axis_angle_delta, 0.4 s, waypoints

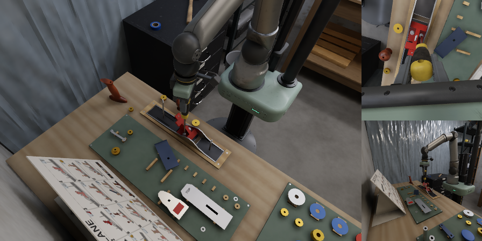R 443 -49 1029, 0 2 -100, 93 38 1, 31. Base. Camera 846 237 1639, -46 -34 -82, -62 78 3

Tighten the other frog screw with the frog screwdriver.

position: -0.2 0.4 -0.3; rotation: -0.97 -0.20 -0.10 1.1; gripper: 2.2
base: 0.0 0.0 0.0
